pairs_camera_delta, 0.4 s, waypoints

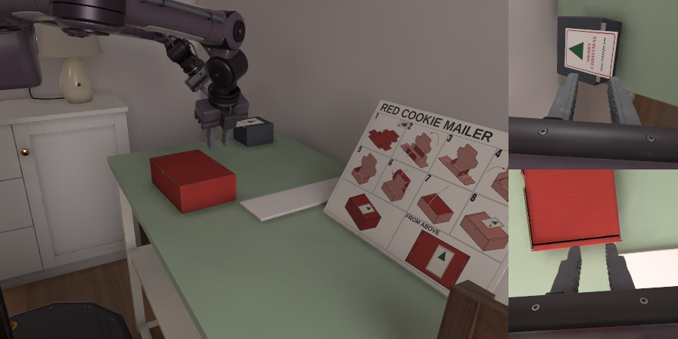R -86 -65 991, -15 68 72, 87 -25 42, 26. L -122 -255 1474, 62 67 40, -70 71 -11, 32. Base. Camera 475, 0 -93 -37

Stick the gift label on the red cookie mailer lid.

R: position x=-1 y=-1 z=+0 | L: position x=-13 y=+46 z=+34 rotation rx=+0.8 ry=+20.2 rz=-17.0 | base forward=+0 left=+0 turn_left=+0.0
